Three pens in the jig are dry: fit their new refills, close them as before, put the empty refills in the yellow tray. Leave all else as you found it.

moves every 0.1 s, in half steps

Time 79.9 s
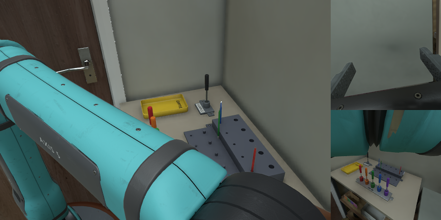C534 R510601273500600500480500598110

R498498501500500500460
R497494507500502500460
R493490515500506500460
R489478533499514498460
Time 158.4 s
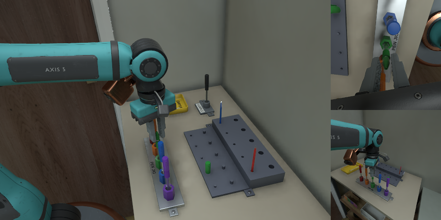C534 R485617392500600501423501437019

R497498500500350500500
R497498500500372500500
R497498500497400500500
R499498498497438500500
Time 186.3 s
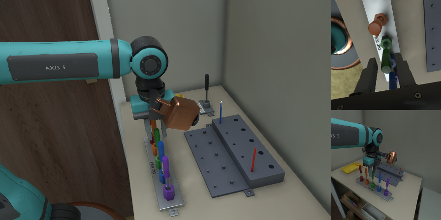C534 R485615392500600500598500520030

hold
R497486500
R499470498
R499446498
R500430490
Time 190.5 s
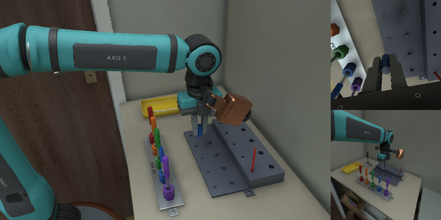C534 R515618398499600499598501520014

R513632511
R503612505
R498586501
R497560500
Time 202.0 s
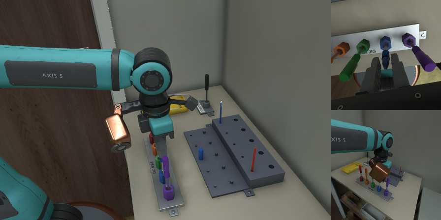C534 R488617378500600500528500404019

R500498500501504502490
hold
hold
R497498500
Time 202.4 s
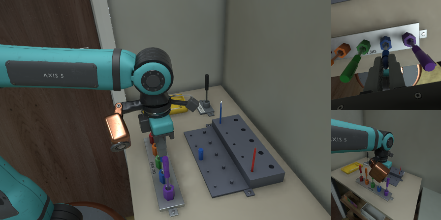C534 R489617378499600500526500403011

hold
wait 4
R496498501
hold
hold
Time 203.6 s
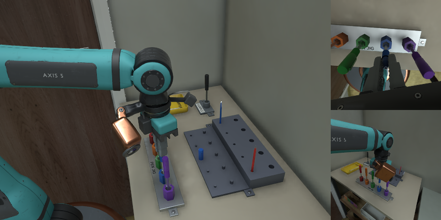C534 R488617378499600500555500417011

R497498500500356500500
R497498500500348500500
R497498500502346499500
R497498500502344499500
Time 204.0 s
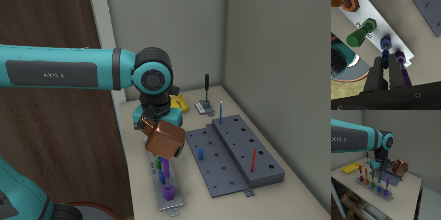C534 R488617378499600500596501472011

R497498500502344499500
R497498500500344500500
R497498500500346500500
R497498500500346500500
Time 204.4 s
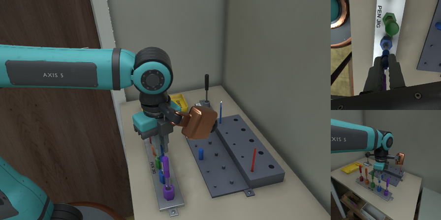C534 R488617378499600499579501561011

R497498500502346499500
R497498500502346499500
R497498500500344500500
R497498500500344500500
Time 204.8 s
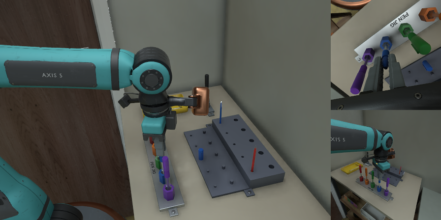C534 R488617378500600499509501600011

R497498500500344500500
R499498498501346502500
R499498498501346502500
R500498500501346502500
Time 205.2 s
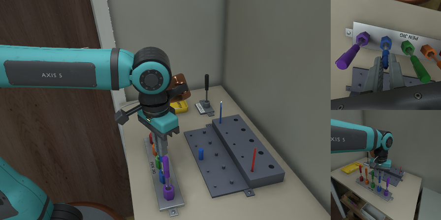C534 R488617378500600500432500574011

R498498501500346500500
R498498501500344500500
R497498500500344500500
R497498500500344500500
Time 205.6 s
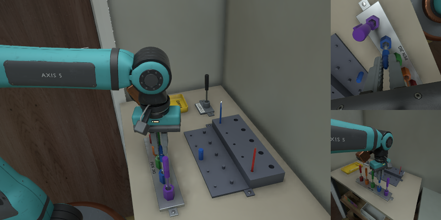C534 R488617378501600500400501499011

R497498500500346500500
R497498500500346500500
R497498500498346501500
R499498498498350501500
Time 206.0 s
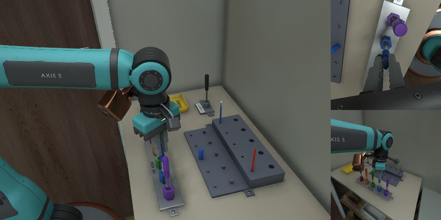C534 R488617378500600500433501426011

R500498500498372501500
R500498500500400500508
R498498501500438500500
hold
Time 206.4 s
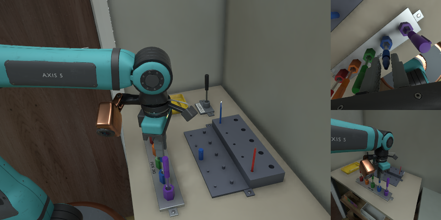C534 R488617378500600501480501402019

R497498500
hold
hold
hold
R497498500500528500500
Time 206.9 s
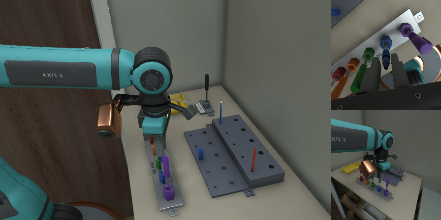C534 R488617378500600500482500402019

R497498500500560500500
R497498500500600500500
R497498500500626500500
R497498500500644500500
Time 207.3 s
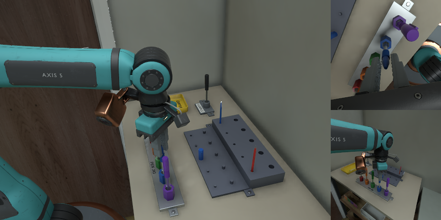C534 R488617378500600500437500423019

R497498500500652500500
R499498498500654500500
R499498498500654500500
R500498500502654499500
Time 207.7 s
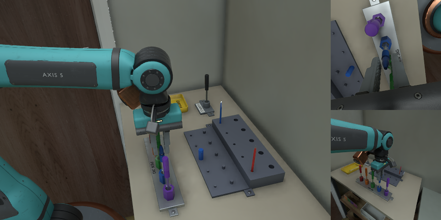C534 R488617378500600500400500494019

R498498501502656499500
R497498500500656497500
R497498500499656498500
R497498500500654500500
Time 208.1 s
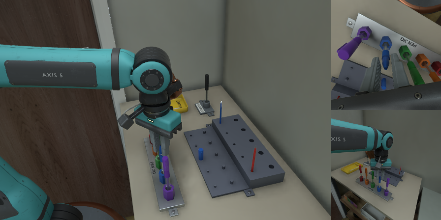C534 R488617378500600500429500570019

R497498500500654500500
R497498500500654500500
R497498500499654498500
R497498500499654498500
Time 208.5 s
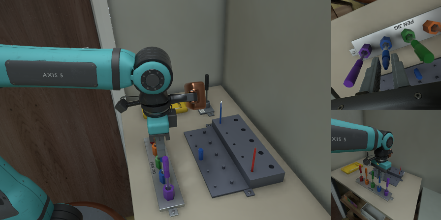C534 R488617378499600500503500600019

R497498500499656498500
R497498500499656498500
R498498501500656500500
R498498501500654500500
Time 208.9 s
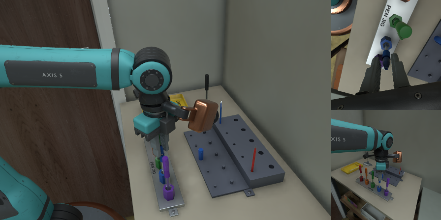C534 R488617378500600500576500565019

R498498501500654500500
R499498498500654500500
R497498500498654501500
R497498500498654501500
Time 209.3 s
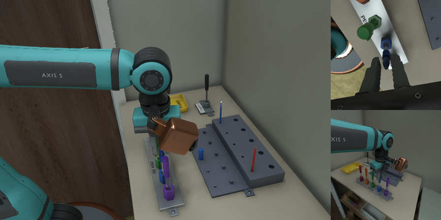C534 R488617378500600500599500488019

R498498501498656501500
R500498500500656500500
R499498498500652500500
R499498498500628500500
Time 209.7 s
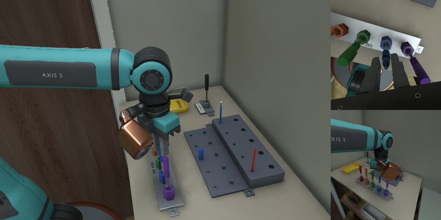C534 R488617378500600500558500419019

R497498500500598500500
R497498500500560500500
R497498500500532500500
hold
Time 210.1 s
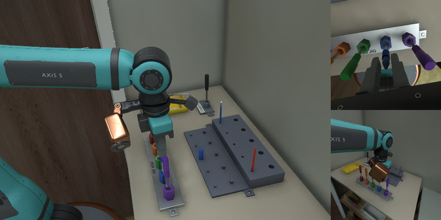C534 R488617378500600500527500404019

R498498501501504502490
hold
hold
hold
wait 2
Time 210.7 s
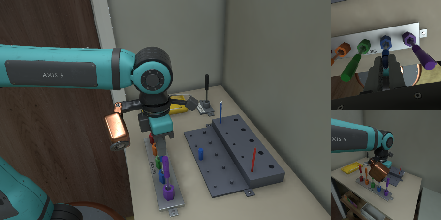C534 R488617378499600500526500403011

R497498500500470500500
R497498500500440500500
R497498500500400500500
R497498500502374499500
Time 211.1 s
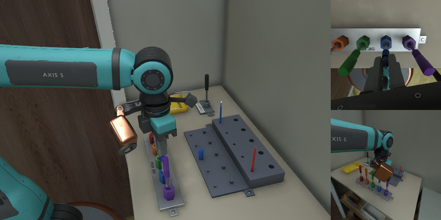C534 R488617378499600500542500409011

R497498500502356499500
R497498500502348499500
R497498500499346498500
R497498500499344498500
